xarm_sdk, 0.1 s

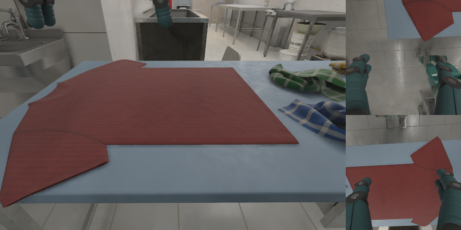R 432 84 1047, 0 0 -100, 0 100 0, 126, tips 0 -75 146, 12 74 147, -12 74 147. L 315 380 1039, 3 -2 -100, -9 -100 2, 126, tips 0 75 145, 12 -74 147, -12 -74 147. Base. Head 0 34. Camera 197 0 1061, 83 0 -57, 0 -100 0
right.set_servo_cartesian([431.8, 83.8, 1047.1, 179.9, 0.1, -180.0])
right.set_gripper_position(850)
right.move_thumb(0.0, -74.9, 145.6)
right.move_index(11.5, 73.6, 146.7)
right.move_middle(-11.5, 73.6, 146.7)
left.set_servo_cartesian([315.1, 380.2, 1038.8, 178.9, -1.8, -5.2])
left.set_gripper_position(850)
left.move_thumb(0.0, 75.1, 145.4)
left.move_index(11.5, -74.1, 146.5)
left.move_middle(-11.5, -74.1, 146.5)
base.move(0.0, 0.0, 0.0)
head.move(-0.1, 34.4)

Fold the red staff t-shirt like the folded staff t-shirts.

right.set_servo_cartesian([431.8, 83.9, 1047.3, 179.9, 0.1, -180.0])
left.set_servo_cartesian([317.9, 391.8, 1026.8, 177.5, -3.0, -11.2])
